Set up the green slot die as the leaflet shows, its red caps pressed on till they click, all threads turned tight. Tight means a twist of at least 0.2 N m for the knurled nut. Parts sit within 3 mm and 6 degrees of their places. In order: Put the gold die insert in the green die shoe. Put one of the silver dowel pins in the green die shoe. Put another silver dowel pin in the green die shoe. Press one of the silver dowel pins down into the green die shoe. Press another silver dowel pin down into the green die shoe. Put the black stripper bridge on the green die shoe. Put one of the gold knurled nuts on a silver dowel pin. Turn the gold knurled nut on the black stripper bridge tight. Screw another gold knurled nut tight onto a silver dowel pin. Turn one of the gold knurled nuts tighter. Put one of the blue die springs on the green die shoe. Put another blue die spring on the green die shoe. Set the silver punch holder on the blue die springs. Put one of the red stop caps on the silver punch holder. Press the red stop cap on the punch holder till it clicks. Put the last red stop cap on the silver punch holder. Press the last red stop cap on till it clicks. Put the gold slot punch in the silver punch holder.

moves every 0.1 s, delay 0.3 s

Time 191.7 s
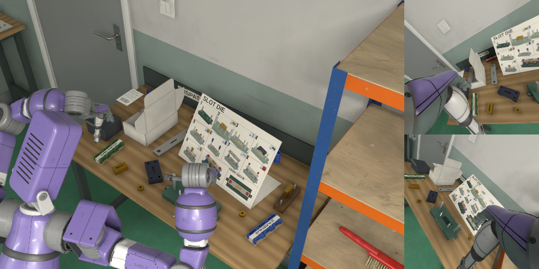C542 R490779484500600500527500596096t515488623i521606624m504606625r487607622e480789416 L402771552500600500473500404096t515512623i521394624m504394625r487393622e326750540

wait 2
R500501500 L500501500
Re498496495 Le499498501
Re496493492 Le498495501
Re496492490 Le498494501
Re495491489 Le498494502
Re495490488 L500501501e497493502
Re494489488 Le497492502
R500501500e494488487 Le497491502
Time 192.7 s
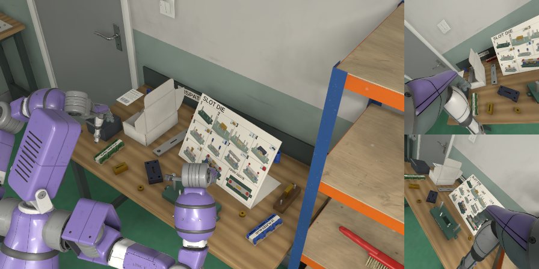C542 R490779484500600500527500596096t515488623i521606624m504606625r487607622e479787413 L402771552500600500473500404096t515512623i521394624m504394625r487393622e325748540

Re493486487 Le497490502
Re493486487 Le497490502
Re494486488 Le497490502
Re494486489 L500501500e498490502
Re494485489 Le497489501
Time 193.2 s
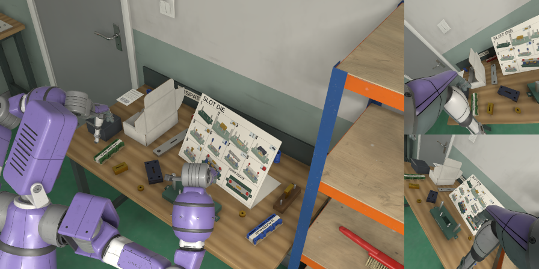C542 R490779484500600500527500596096t515488623i521606624m504606625r487607622e476781407 L402772552500600500473500404096t515512623i521394624m504394625r487393622e324743541

Re494486490 Le498489501
Re494485491 Le498489501
Re494484490 Le498488500
Re495485492 Le498489500
Re496485492 Le498489500
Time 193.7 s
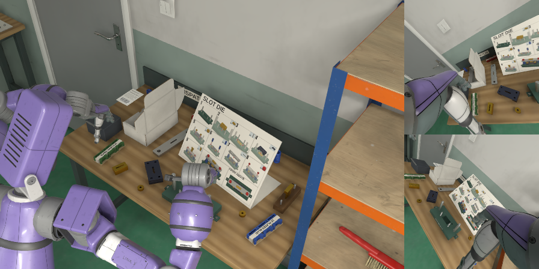C542 R490780484500600500527500596096t515488623i521606624m504606625r487607622e472773401 L402772552500600500473500404096t515512623i521394624m504394625r487393622e322737542

Re496483492 Le498488499
R500500500e496485493 L500500500e498489499
Re497489495 Le499492499
R500499500e498491496 L500499500e499493499
R500499500e499494498 Le499494499
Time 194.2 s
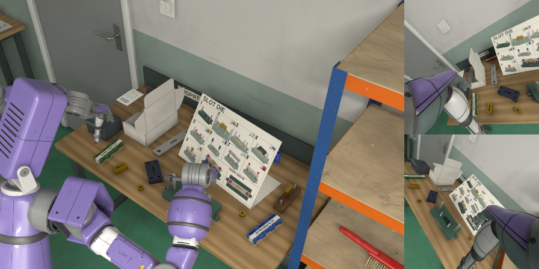C542 R490780484500600500527500596096t515488623i521606624m504606625r487607622e470764396 L402772552500600500473500404096t515512623i521394624m504394625r487393622e321731542

R500498500e499495498 L500497500
hold
hold
hold
L500499500
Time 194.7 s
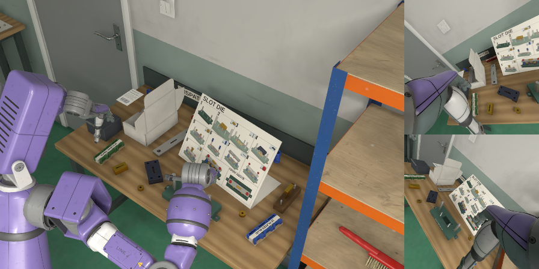C542 R490779484500600500527500596096t515488623i521606624m504606625r487607622e469759394 L402772552500600500473500404096t515512623i521394624m504394625r487393622e321727541

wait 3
Ri501500500r500487501
Ri502500500m501500500r500460494
Rm502500500r502439468
Ri502500500m502500500r503449451
Rr503475453
hold
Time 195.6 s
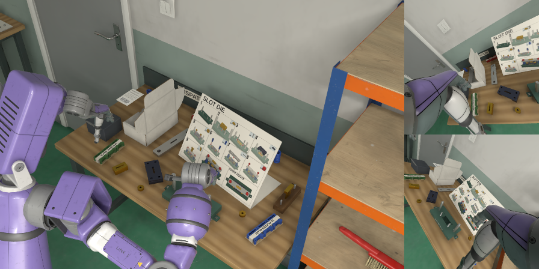C542 R490779484500600500527500596096t515488623i522605624m504606625r487590622e469759394 L402771552500600500473500404096t515512623i521394624m504394625r487393622e321727541

Rr500501491
Rr500500497
L500500500
Rr500500499 L501503502499502498500
L503507505498505496500
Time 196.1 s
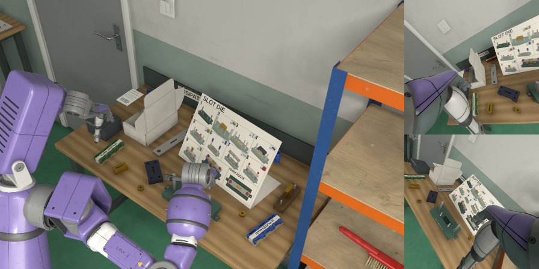C542 R490779484500600500527500596096t515488623i524605624m506606625r490540567e469759394 L402771552500600500473500404096t515512623i521394624m504394625r487393622e321727541

L503510508497507493500
L504513511496509490500
L503515513496511488500
L502518516498513486500
L499519517500514484500
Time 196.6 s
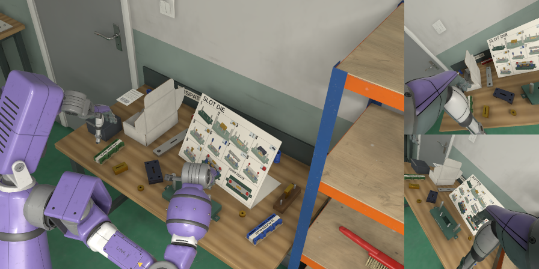C542 R490779484500600500527500596096t515488623i524605624m506606625r490540566e469759394 L404775554508600496466499406096t515512623i521394624m504394625r487393622e317731543

L494520518501514482500
L489519518504514481500
L483519517507513481500
L478518514510512482500e456537484
L473518511513511483500
